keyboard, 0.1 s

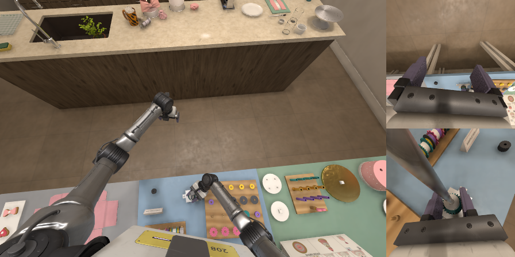R -10 929 -92, -62 55 -55, -66 0 75, 38. L -142 730 353, 0 100 0, 99 0 -15, 94. Base. Camera 1002, 0 93 36, 100 0 0

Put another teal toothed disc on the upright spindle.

R> d6 r2 w5
